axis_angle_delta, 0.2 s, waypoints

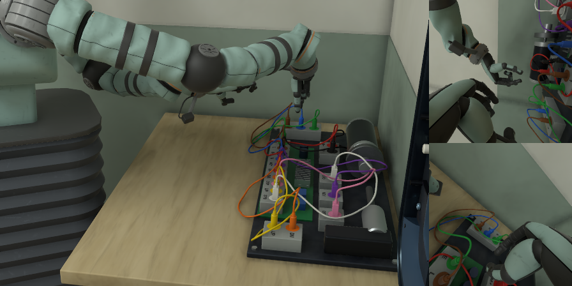R 634 -144 980, -1 0 -100, 65 76 0, 7, tips 13 25 104, 13 53 104, 5 37 62. L 517 -72 995, 72 37 -59, -69 47 -55, 29, tips 13 -11 91, 13 -68 91, 5 -36 62. Base. Camera -48 -1359 1484, 33 86 -40, 94 -35 1

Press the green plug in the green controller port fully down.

right position: 0.0 0.0 -1.0; rotation: 0.92 0.04 0.38 0.1; gripper: 0.5; thumb: 0.0 0.6 -0.1; index: 0.1 -0.6 -0.2; middle: 0.0 0.0 0.1
left position: 0.0 0.0 0.0; rotation: -0.95 -0.29 -0.06 0.1; gripper: 2.9; thumb: 0.0 0.1 0.0; index: 0.0 0.1 0.0; middle: 0.0 0.0 0.0
base: 0.0 -0.1 0.0
